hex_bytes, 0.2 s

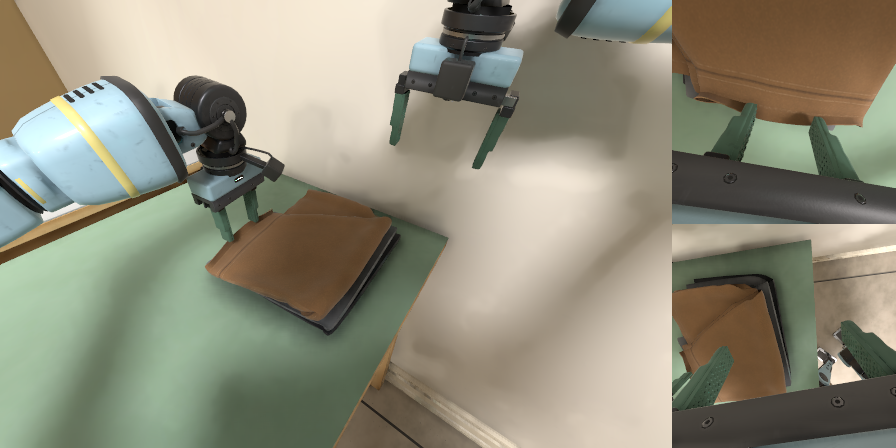R 143 148 360, -3 99 11, 87 8 -49, 110. L -179 307 378, -5 100 3, -49 0 -87, 54. Base. Head -9 39. Camera 386, 0 63 78, 100 0 0

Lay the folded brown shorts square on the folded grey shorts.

8008008008008008000007E98037A880080080044D800800800800800
